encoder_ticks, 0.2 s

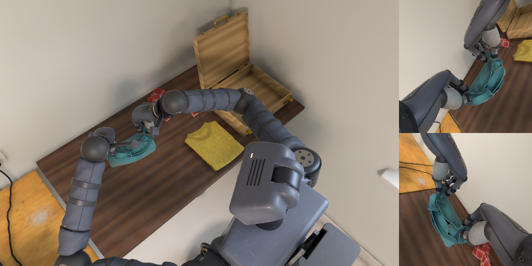R joints 79 24 -58 105 55 -94 47, 553 -27 289, 4 2 -100, 93 36 4, 1, tips 16 35 125, 22 52 126, 3 50 124, -12 48 121, -28 49 109. L joints 77 35 -53 102 70 -84 20, 570 95 289, 4 -3 -100, -79 61 -5, 0, tips 16 -40 125, 21 -56 127, 3 -54 125, -13 -47 122, -28 -49 109. Torso joints 633. Base. Camera -22 365 1266, 36 -44 -82, -73 -68 4
2953,2318,1392,3242,2676,977,2577,1,16,35,125,22,52,126,3,50,124,-12,48,121,-28,49,109,2922,2449,1448,3206,2839,1098,2280,0,16,-40,125,21,-56,127,3,-54,125,-13,-47,122,-28,-49,109,633,0,0,2048

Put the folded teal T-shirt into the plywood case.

2952,2318,1393,3242,2676,977,2577,0,21,76,103,18,26,113,5,41,119,-12,47,121,-28,49,109,2922,2449,1448,3206,2839,1098,2280,0,21,-80,102,19,-30,115,5,-43,120,-13,-47,122,-28,-49,109,633,0,0,2048
